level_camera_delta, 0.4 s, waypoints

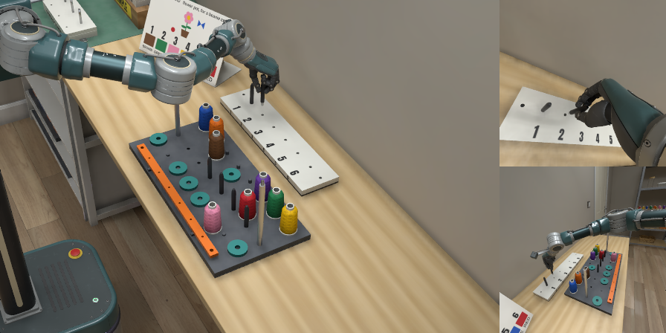R 65 1217 1708, -2 100 0, 97 2 24, 4, tips 15 37 125, 24 57 125, 7 57 126, -10 41 61, -22 40 55. Base. Camera 2140, 2 67 75, 100 -2 0

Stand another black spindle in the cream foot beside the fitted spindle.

R503514502500500499496t500506498i499497499m500497499r500500500l500499501 B500500500
